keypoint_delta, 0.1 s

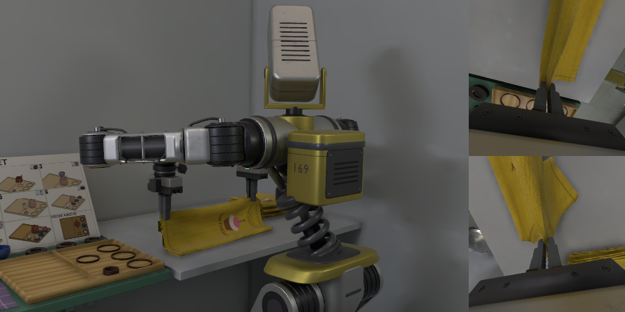R 65 325 1635, 0 100 0, -71 0 70, 6. L -203 327 1358, 0 100 0, 71 0 -70, 5. Base. Camera 432, 0 11 99, 100 -1 0

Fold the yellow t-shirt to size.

R509487492503499497497499503 L509486492497500502504500495 B500500500
